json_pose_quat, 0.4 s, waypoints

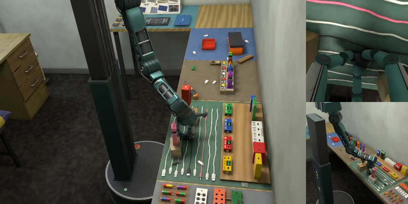R 351 -245 17, 0 0 -100, -35 -94 0, 22, tips 0 -17 152, 18 10 152, -18 10 152. Base. Camera 468 -1418 1148, -18 77 -61, 98 15 -10
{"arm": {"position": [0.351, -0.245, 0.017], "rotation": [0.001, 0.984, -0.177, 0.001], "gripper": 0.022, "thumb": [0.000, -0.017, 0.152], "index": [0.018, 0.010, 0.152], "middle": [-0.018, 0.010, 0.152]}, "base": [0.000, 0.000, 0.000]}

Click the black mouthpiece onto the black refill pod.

{"arm": {"position": [0.356, -0.243, 0.036], "gripper": 0.007, "thumb": [0.000, -0.010, 0.148], "index": [0.007, 0.004, 0.146], "middle": [-0.006, 0.004, 0.146]}}
